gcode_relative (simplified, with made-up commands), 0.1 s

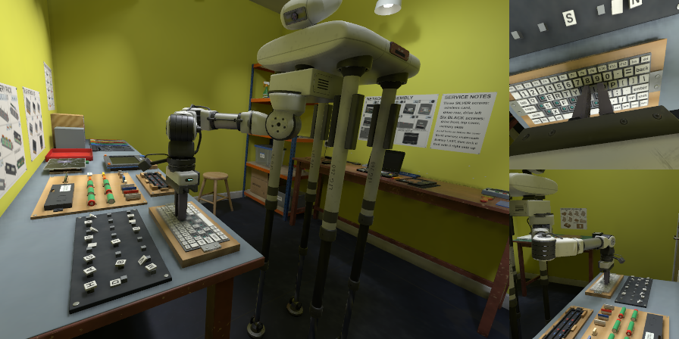R 607 32 28, 0 0 -100, 0 -100 0, 14. Base. Camera 803 602 284, -59 -78 -21, -81 59 8

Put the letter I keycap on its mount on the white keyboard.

G91 G1 X0.0 Y0.0 Z0.0 A0.0 B0.0 C0.0 S28.6
